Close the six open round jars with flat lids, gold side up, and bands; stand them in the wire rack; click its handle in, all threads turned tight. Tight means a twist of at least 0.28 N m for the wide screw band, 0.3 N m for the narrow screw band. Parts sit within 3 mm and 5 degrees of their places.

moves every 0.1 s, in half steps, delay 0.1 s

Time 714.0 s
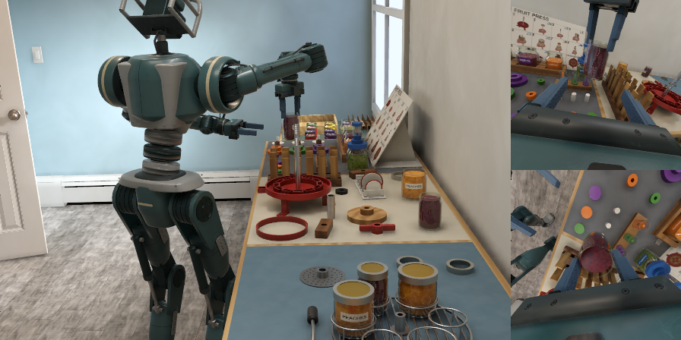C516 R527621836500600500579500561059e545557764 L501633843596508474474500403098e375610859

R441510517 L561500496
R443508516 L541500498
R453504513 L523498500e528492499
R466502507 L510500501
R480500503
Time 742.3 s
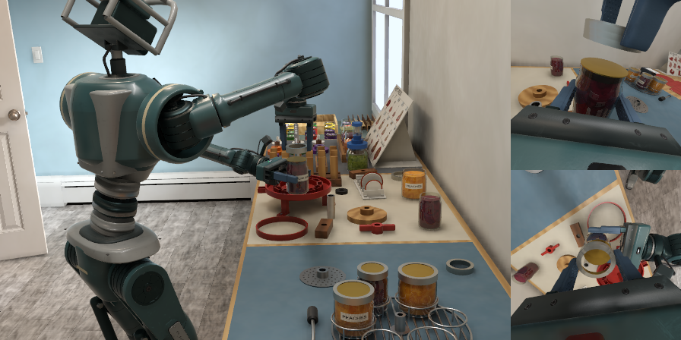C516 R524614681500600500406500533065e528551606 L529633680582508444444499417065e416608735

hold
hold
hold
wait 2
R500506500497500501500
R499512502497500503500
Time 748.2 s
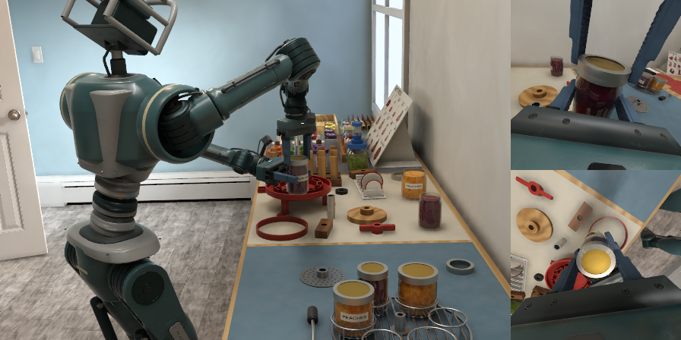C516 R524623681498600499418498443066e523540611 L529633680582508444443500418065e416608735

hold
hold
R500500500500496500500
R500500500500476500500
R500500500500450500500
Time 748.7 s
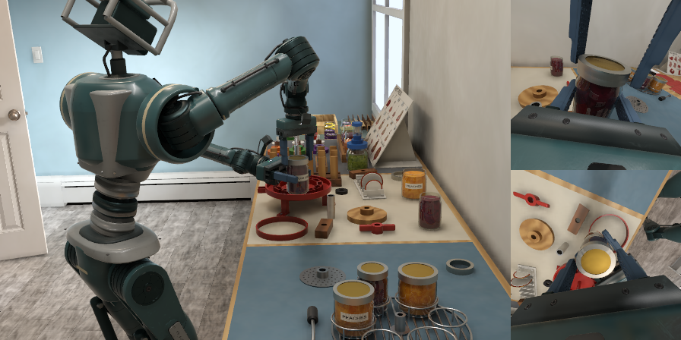C516 R524623681498600499414498450074e523540612 L529633680582509444444500417065e416608735

R498500499500420500500
R498500499502398501500
R500500500502388501500
R500500500502384501500
R500498500502384501500
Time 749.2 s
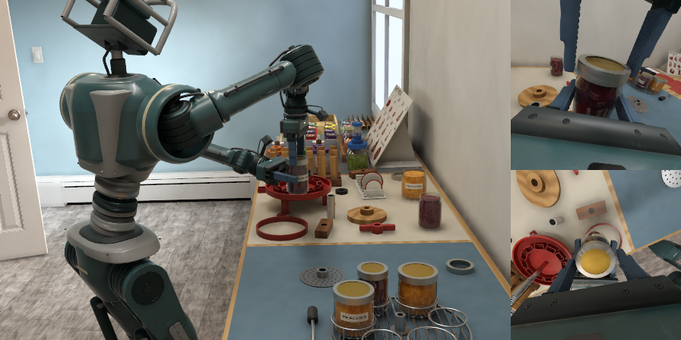C516 R524623681499600499479499402074e525544610 L529633680582509444443500418065e416608735

R501500498502392501500
R500500500502432501500e503506499
R498500499500474500500
hold
hold
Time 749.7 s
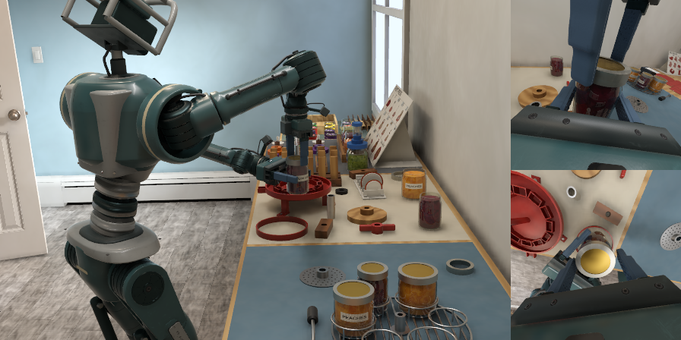C516 R524623681498600499540500409074e526547609 L529633680582509444443500417065e416608735

R500500500500454500500
R500500500502406501500
R500500500502386501500
R498500499502386501500
R500500500502384501500e503508499
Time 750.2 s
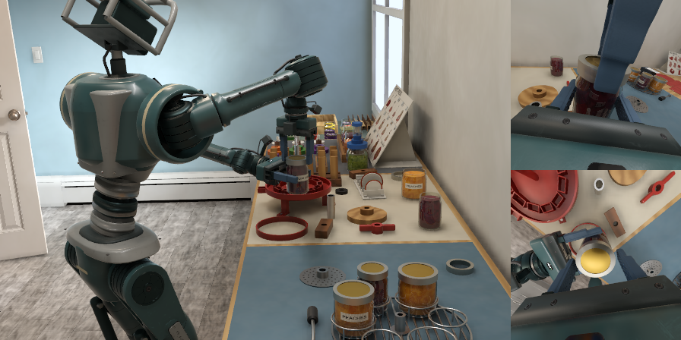C516 R524623681499600499587501451074e527550609 L529633680582509444444500417065e416608735

R500500500501384503500
R500498500502384501500
R498500499502384501500
R498500499502384501500
R500500500502386501500
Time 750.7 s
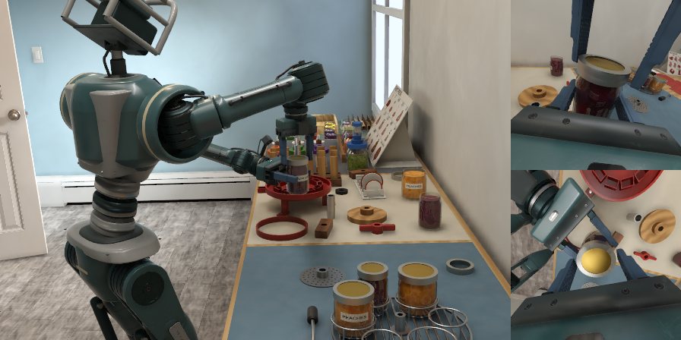C516 R524623681498600499585502552074e529554608 L529633680582509444443500417065e416608735

R500498500502386501500e502508501
R501500498502384501500
R500500500502384501500
R500500500501388503500
R500500500501408503500e500500500
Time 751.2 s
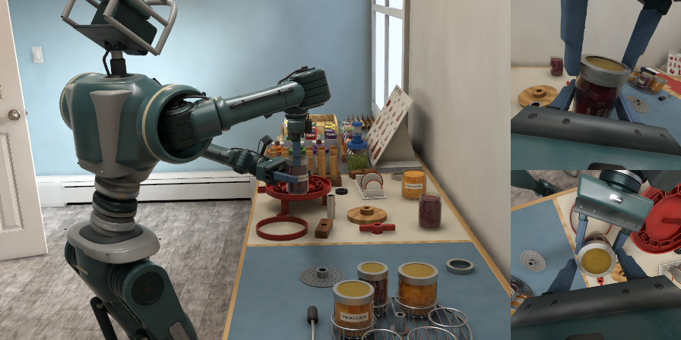C516 R524623681499600499497500600074e529557607 L529633680582509444443500417065e416608735

R498500499500432500486
R498498499501464498500
R498500499500488500500
hold
R500500500500504500500
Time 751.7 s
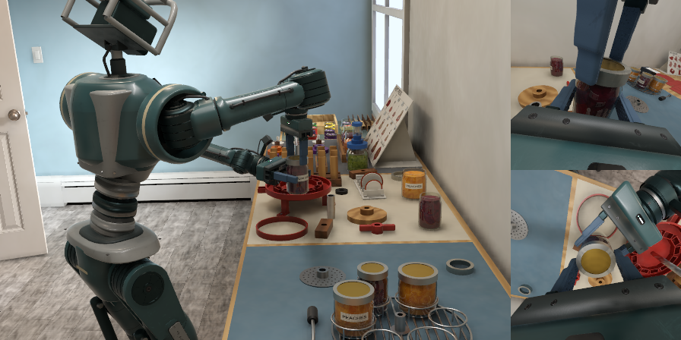C516 R524623681498600499457500590065e529557607 L529633680582509444444500417065e416608735

R500500500500524500492
R500500500498548499500
R500500500498580499500
R500500500498604499500
R501500498498614499500
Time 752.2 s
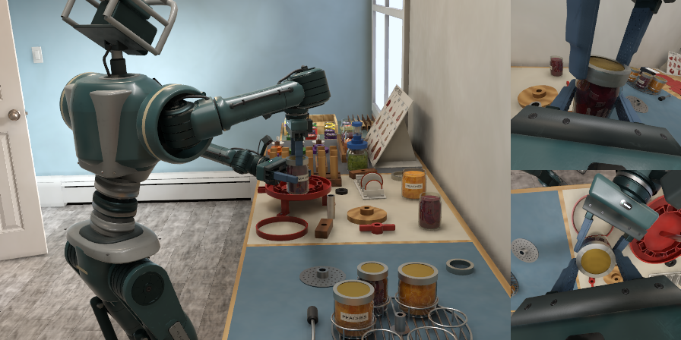C516 R524623681498600499499501600065e529557608 L529633680582509444443500418065e416608735

R499500497498616499500
R501500498496616499500e496486505
R500500500496616499500
R500500500496616499500
R499500497496616499500
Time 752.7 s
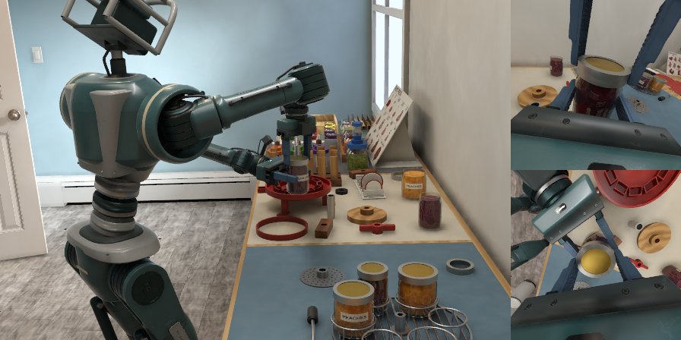C516 R524623681498600500587502550065e529554608 L529633680582509444443499418065e417608735

R499500497496616499500e494482504
R498500499498616499500
R498500499498616499500
R499500497498614499500
R497500497498598499500
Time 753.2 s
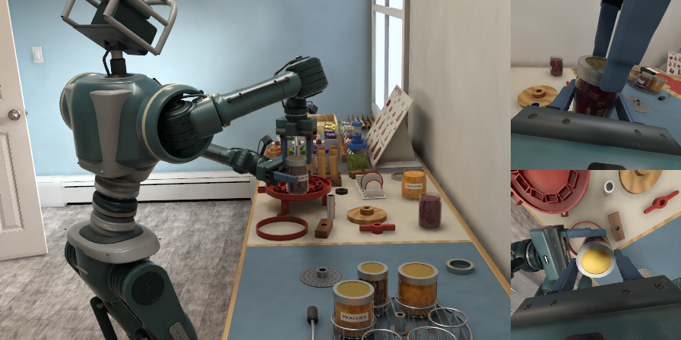C516 R524623681498600500586501449065e528551608 L529633680582509443443500418065e416608735

R498498499498580499500e494484504
R500498500498564499500
R502500501498550499500 L500500500500494500500
R503500499498536499500
R503498499500526500500
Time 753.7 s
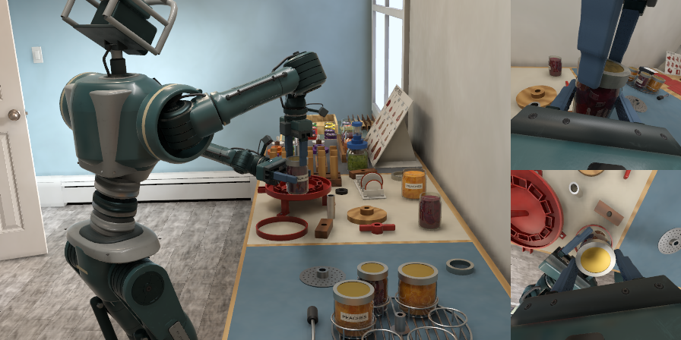C516 R524623681498600499544500410066e527548609 L529633679581508442442500418065e417607735

R500498500501516498500
R500498500
hold
L499498502
hold
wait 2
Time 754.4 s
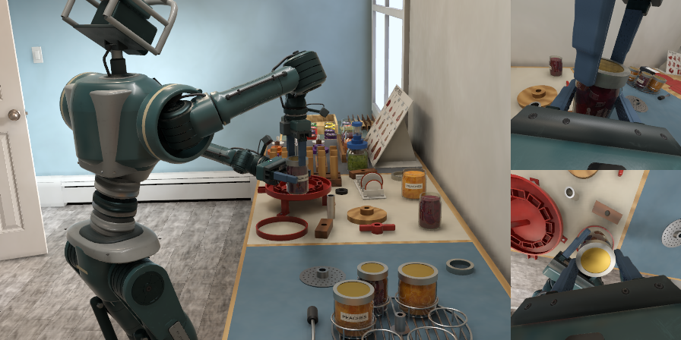C516 R524623681499600500537500407065e527548609 L529633680582509443443500418065e417607736

hold
L499500502500498500527
hold
hold
hold
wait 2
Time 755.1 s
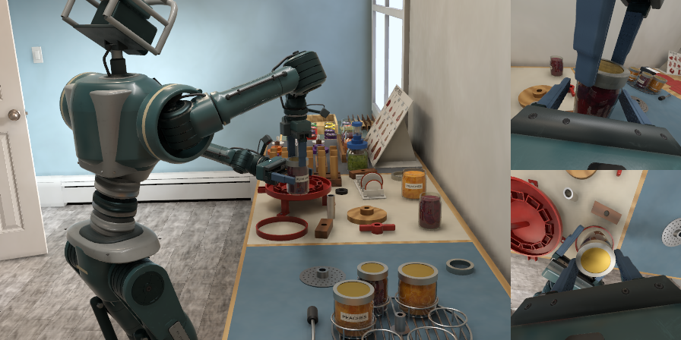C516 R524624681499600499535500406065e527548609 L529633680582509444443500418092e416608736

R506496496
R517496487
R535492474
R553488457
R563482442500502500500
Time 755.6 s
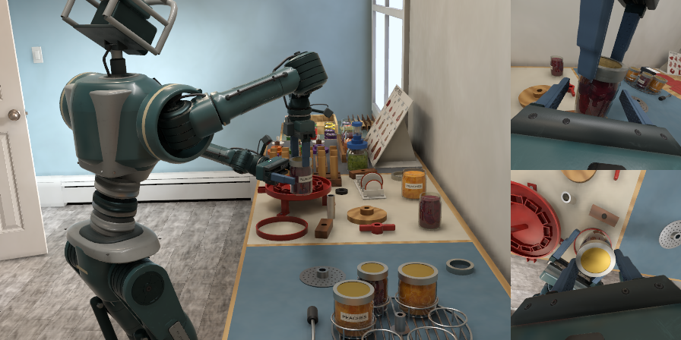C516 R528623678499600499535500406065e527548606 L529633680582509444444500417092e416608736

R564478427500504500500
R558470414500506500500e503492420
R553464404500508500500e497488412
R547462398500510500500
R542466394500510500500
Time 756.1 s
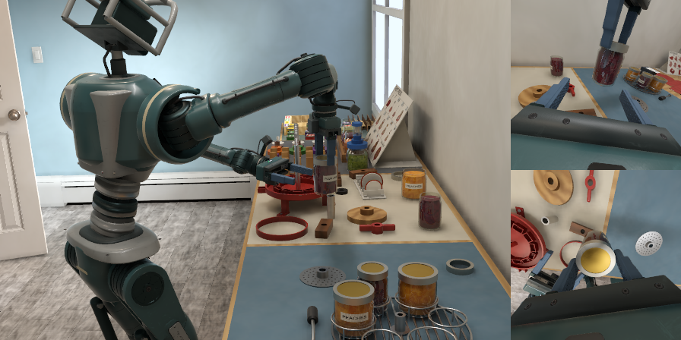C516 R544617658499600500531500405065e529547586 L529633680582509444444500417092e416608736

R538472393500512500500
R532476391498514499500
R527482389499516502500
R524486385500516500500
R520490384500518500500
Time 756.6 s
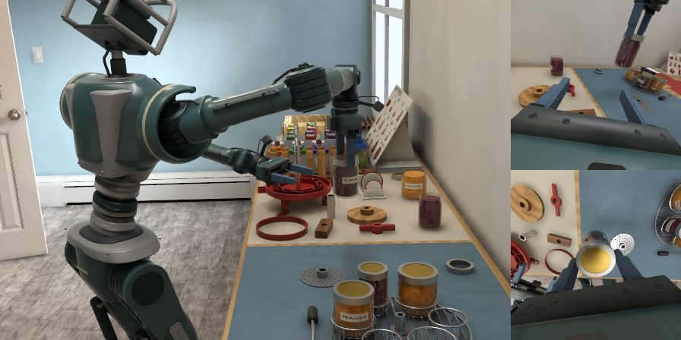C516 R554611629499600500520500402065e524551561 L529633680582509444444500417092e416608736

R516492383500518500500
R514496384500520500500
R514498384498520499500
R514498384498520499500
R514496384500520500500
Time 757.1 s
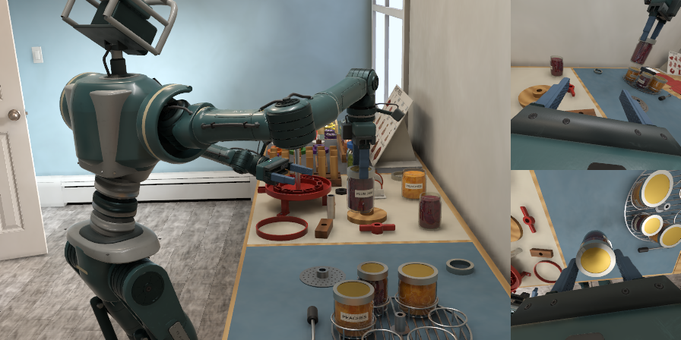C516 R558610598499600500502500400065e513565539 L529633680582509444444500417092e416608736

R512496383500520500500
R512498383500520500500
R514498384500520500500
R514498382498520499500
R514498382498520499500e468510478
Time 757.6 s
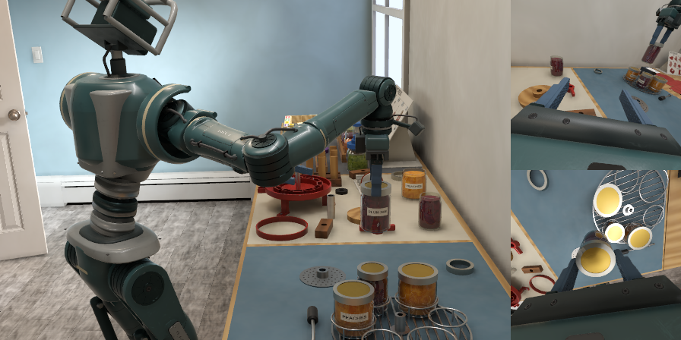C516 R561610567499600501484501401065e502578528 L529633680582509444444500417092e416608736

R514496384500520500500e469494479
R511498385500520500500e471482479
R509506384499522497500e474486482
R503522389499522497500e477496486
R496542397498522499500e472510488 L500500500
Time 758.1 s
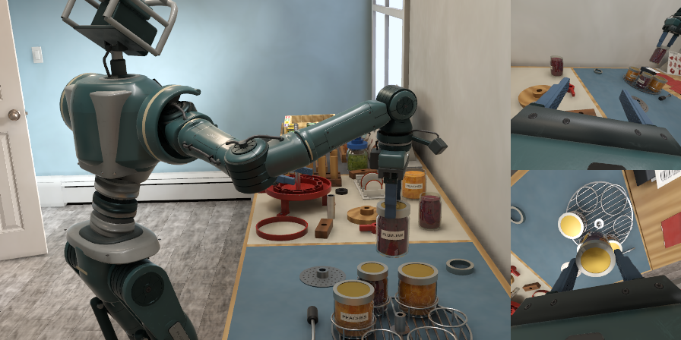C516 R564611536499600501466501406065e494578523 L529633680582509444444500417092e416608736

R484564414498522499500
R473582433498520499500
R467588456498516499500
R466582477500512500500e458524487
R473564493500510500500e471520492
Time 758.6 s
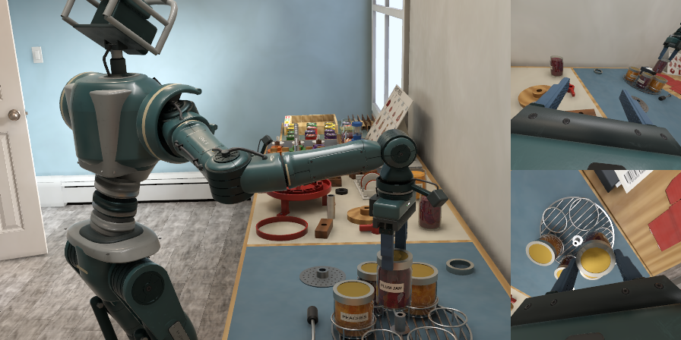C516 R558629515500600500449500414065e484582518 L529633680582509444444500417092e416608735

R482542498e480514495
R490520499
hold
R498498499500502500500
hold
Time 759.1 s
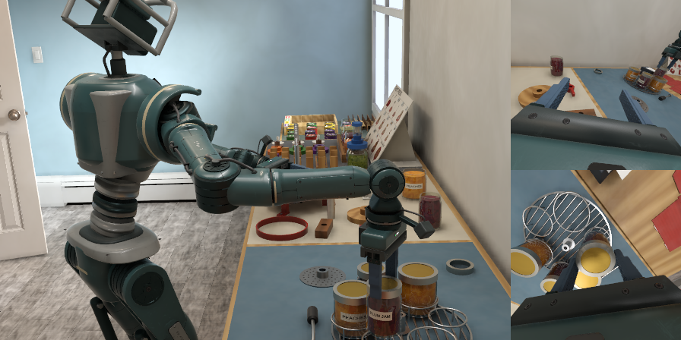C516 R554640514500600500445500416065e479585517 L529633680582509444444500417092e416608736

R499496502
hold
hold
hold
R498500499
R496506499
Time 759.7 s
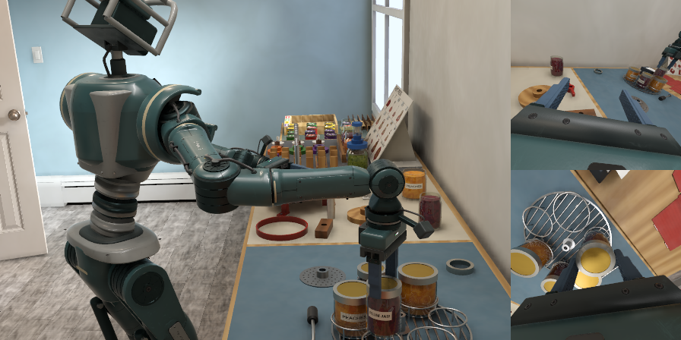C516 R554640514500600500445500417065e479585517 L529633680582509444444500417092e416608736

R496516499498500499500
R496526499
R496532501
R497532501
R500528500e503510503
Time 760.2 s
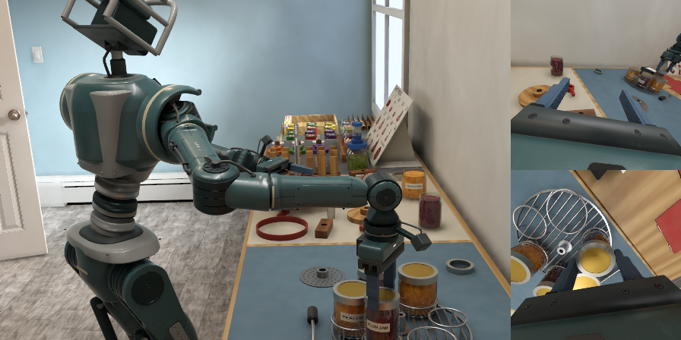C516 R553647514500600500445500417065e478586517 L529633680582509444444500417092e416608736

R500522500
R500516500
R500510500
R500504500
R500506500
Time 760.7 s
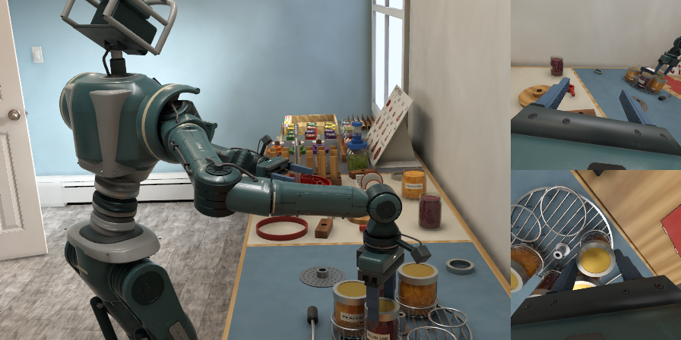C516 R553652514500600499445499417065e479587518 L529633680582509444444500417092e416608735

hold
R500506500
hold
hold
R500498500500500500500
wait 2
R500498500
hold
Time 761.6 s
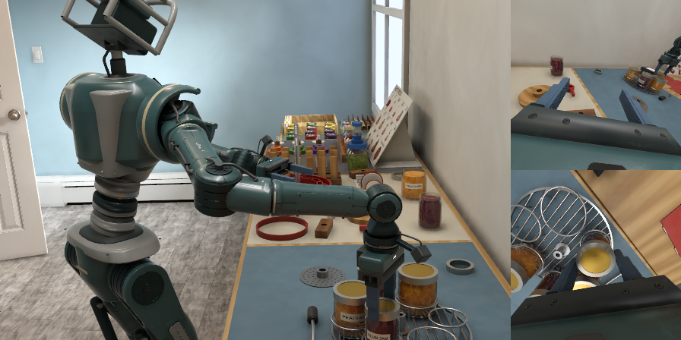C516 R553652514500600499445499417065e479587518 L529633680582509444444500417092e416608735

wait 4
R500500500500500500511
hold
hold
hold
R500496500 L493500502
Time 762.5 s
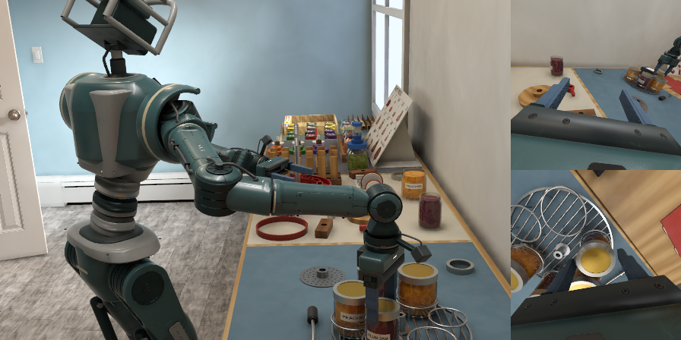C516 R553652514500600499445499417076e479587518 L529633680582509444444500417092e416608735

R499490502 L483500507
R506474502499500496528 L463500515
R516454503496498492500 L441500524
R543452509490498481500 L427500527
R581470518480498467500e517500506 L422498530
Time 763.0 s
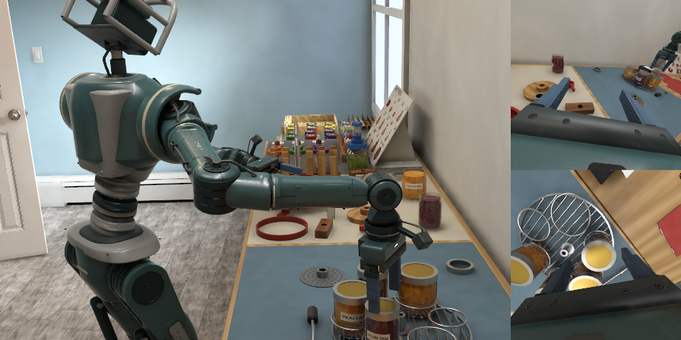C516 R556645514504600497445500416094e478586517 L520633683582509444444500417092e409608739

R597488519475498462500 L420500529
R591496519477498464500 L420500529
R569498514480498472500 L420500529
R545498510488498481500 L420500529
R524500504493498489500 L422500530
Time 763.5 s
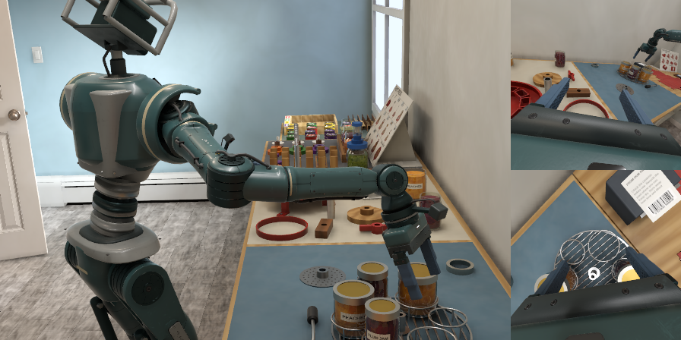C516 R577642519533592479447500415104e485584519 L498633691582509444444500417092e388606746

R508500501 L422498530498502499500e426472510
L427500527e433468508
R500500500 L437500522e442474503
L452500517
L470500513
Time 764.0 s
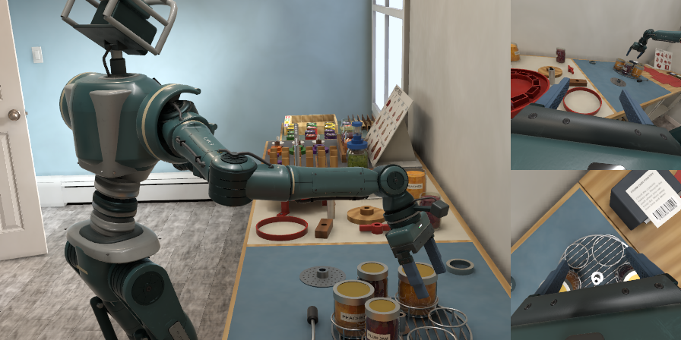C516 R579642519536591478448500415104e486583519 L479633698582509443443500418092e369600748

L483500505
hold
hold
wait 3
R501500498
hold
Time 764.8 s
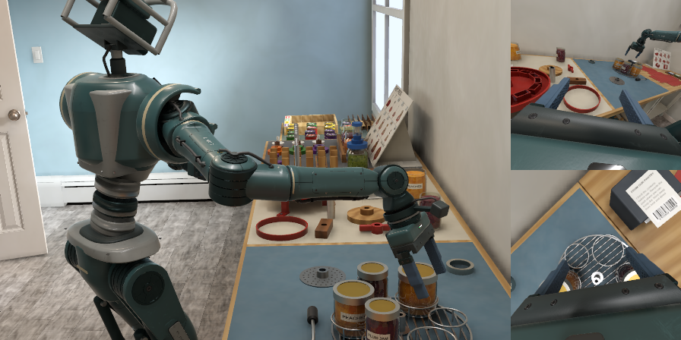C516 R579642519536591478448500415104e486583519 L476633699582509443443500418092e364598748

hold
hold
B502502501
B507506503
B515513506
L501502504 B523520510
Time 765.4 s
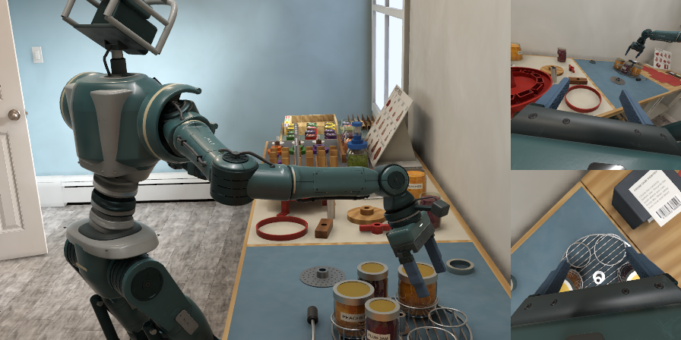C516 R580642522536591478448500415104e486583521 L476632702582509444444500417092e364598749

B529526513
B534531515
R500500500 B537534516
B539535517
B539535517
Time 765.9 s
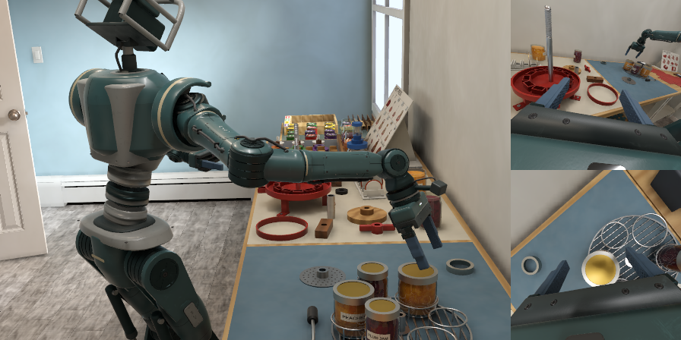C516 R588642554537591480453500412104e494583546 L475633728585509448448500415092e361598768

B537533516
B533530514
B528525512
B522519509
B515513506
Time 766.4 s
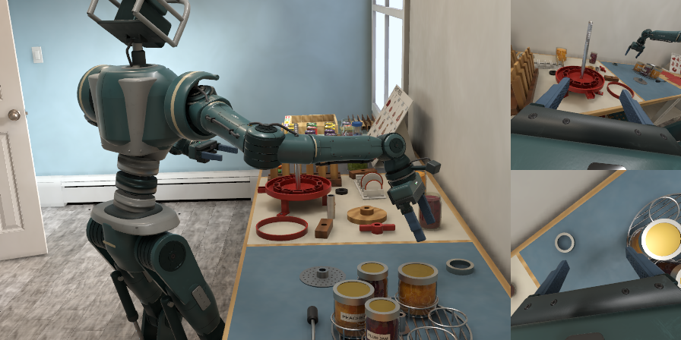C516 R594642588538591482457500410104e501583576 L472633756588509453452500412092e356598790

B507506503
B505504503
B512508505
B524516510
B534524514
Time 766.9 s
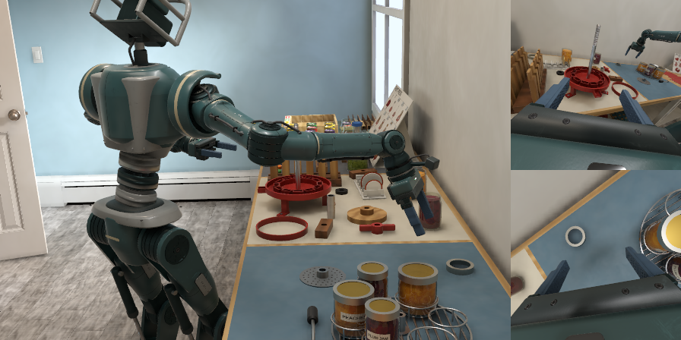C516 R596642597538591483459500409104e503583585 L471632763588509454454500411092e354598796

B542530517
B547533518
B549535519
B547534520
B544531519
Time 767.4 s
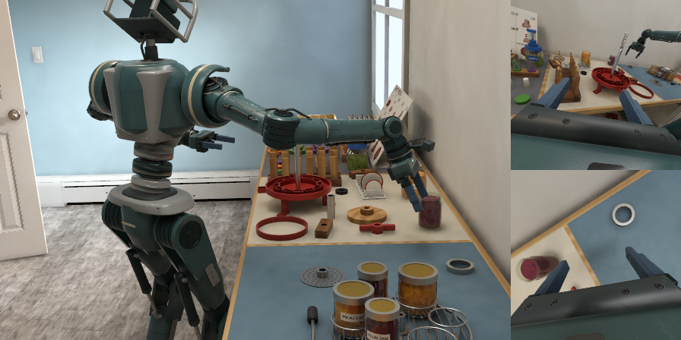C516 R605642639539591485465500406104e512583617 L469633796591509460460500408092e350598819

B538527516
B530521512
B520514508
B510507504
B507504503
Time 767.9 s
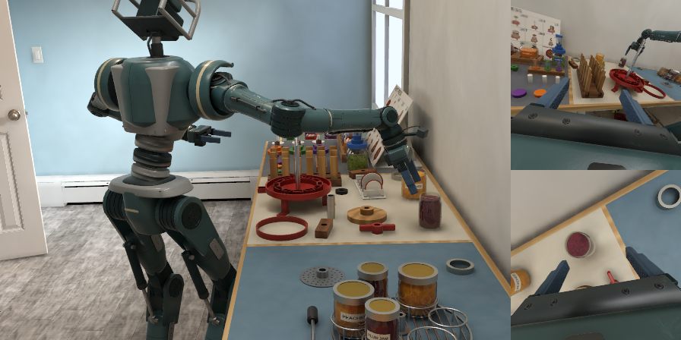C516 R609642668540591487469500405104e518583645 L465633819593509464464500407092e346598838

B514507505
B527515510
B540522515
B549527519
B553529520
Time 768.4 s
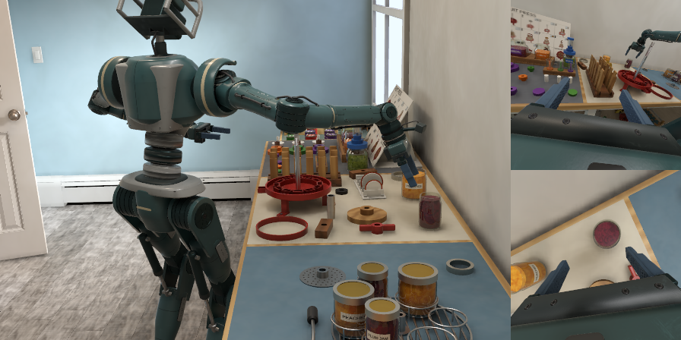C516 R612642689541591489473500404104e522583661 L464633835594509468468500405092e344598848

B554530521
B552529520
B547526518
B538521514
B526514510
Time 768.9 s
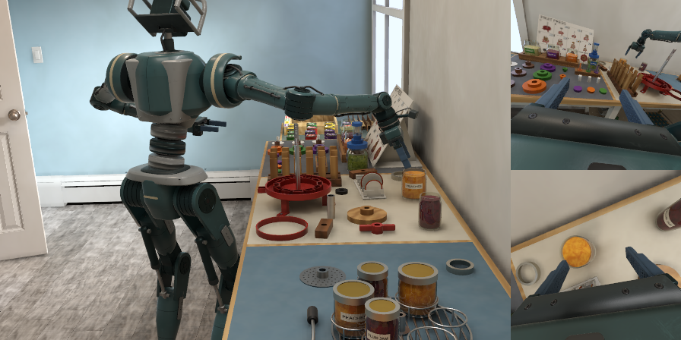C516 R618642734541591491480500402104e530583700 L459633869596509475474500403092e338598874

B513507505
hold
hold
hold
hold
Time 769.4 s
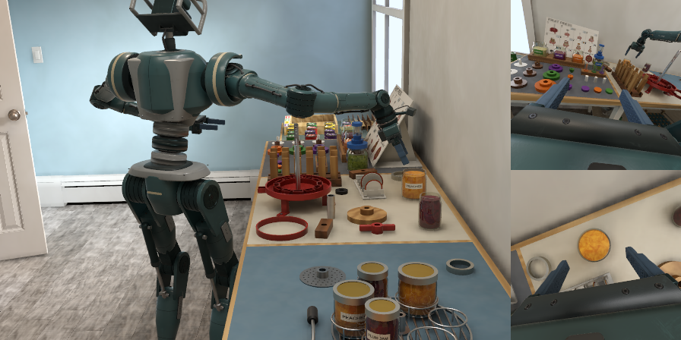C516 R619642742541591492481500402104e531583710 L458633875597509476476500403092e337598881

hold
hold
R500502500
R504508499
R511516500
R518530502
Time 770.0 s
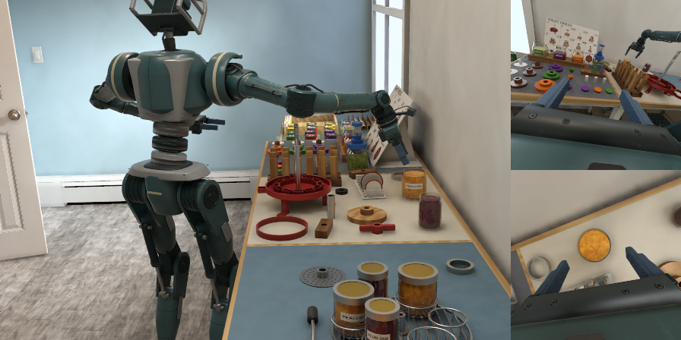C516 R619642742541591492481500402104e531583710 L458633875597509476476500403092e337598880

R525540502
R523538500
R520532498
R513526498
R509520499
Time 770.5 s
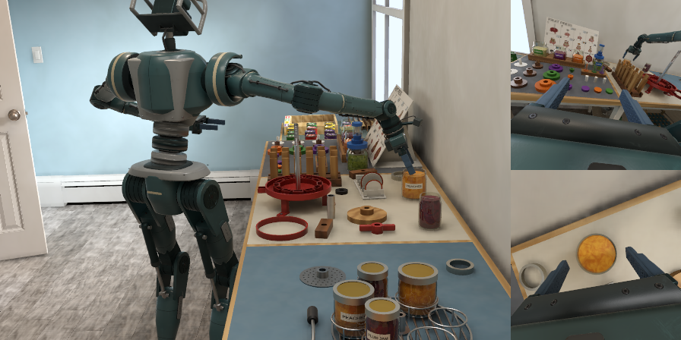C516 R624652742541591492481500402104e537581715 L458633875597509476476500403092e337598881

R507514498
R504508499
R502504501
hold
hold
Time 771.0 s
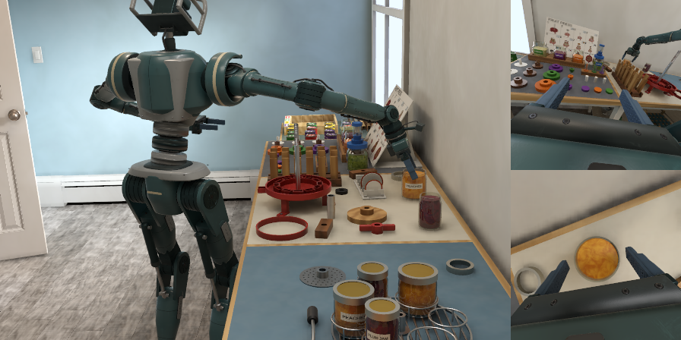C516 R626655742541591492481500402104e539580718 L458633875597509476476500403092e337598881

hold
R500500500500500500460
R500500500500500500460
R500500500500500500460
R500500500500500500460
R500500500500500500460
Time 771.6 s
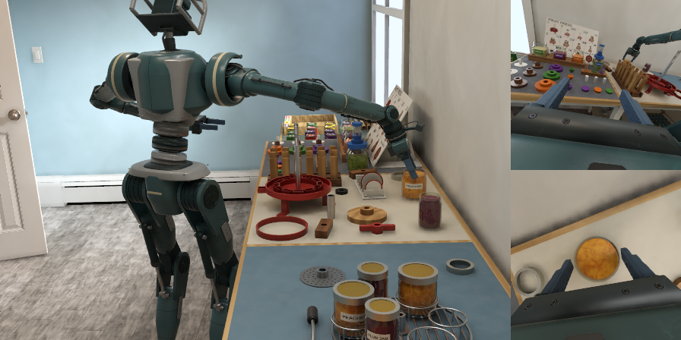C516 R626655742541591492481500402084e539580718 L458633875597509476476500403092e337598881

R500500500500500500490
R500492500500500500490 L506500500500500500518
R500480500500500500490 L519500500
R498460506501498498500 L540500499
R494440511501496498500 L562500499
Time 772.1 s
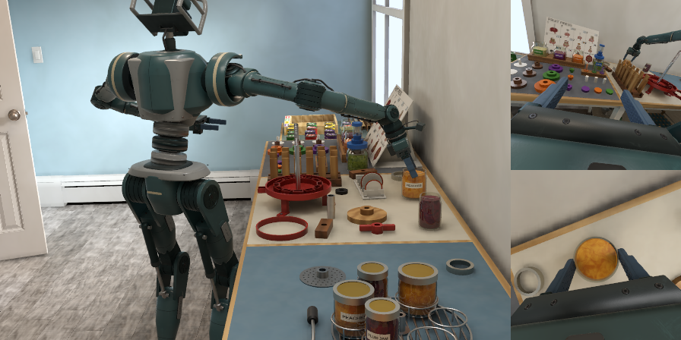C516 R626654742541591492481500402078e538580717 L460633875597509476476500403102e338599881

R483422524500488500500 L577498498
R469416544500476500500 L584498498
R456416563501466498500 L585500498
R449416573501462498500 L585500500
R447420577500458500500 L583500500
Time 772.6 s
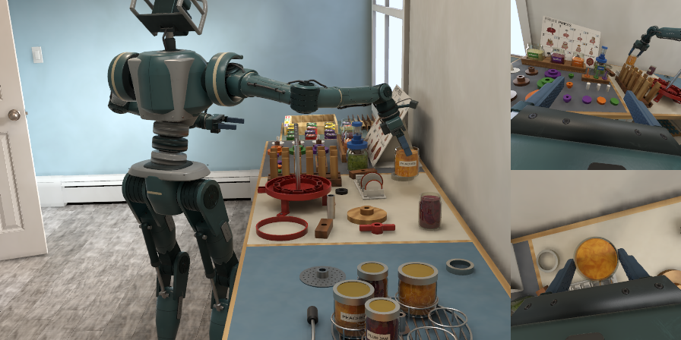C516 R620635750542591498497500400078e533580712 L480633874597508476476500403110e356606886

R443424582500456500500e495506496 L584500498
R440432585502454501500e498506499 L584500498
R436440590503452499500e503502503 L585500498
R432454597501448498500e508496507 L579500498
R429464600500446500500e514494514 L568500499
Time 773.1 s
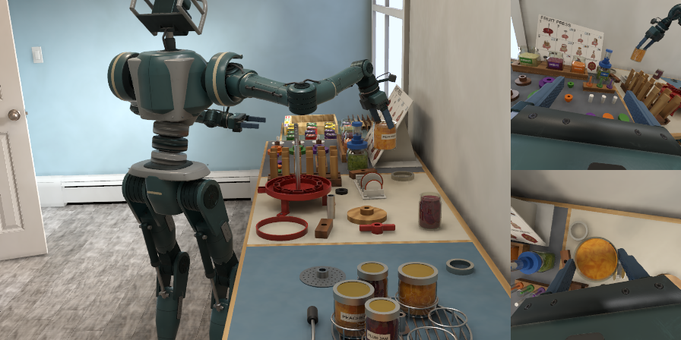C516 R605617772539591515536500407078e532581710 L503633874597508476476499403110e378609888

R426476601502446501500e519492519 L549500500
R425488603502446501500e522490523 L532498501
R423498602501446498500e523490525 L517498500
R424502600501444498500 L506500500
R423504598502444501500
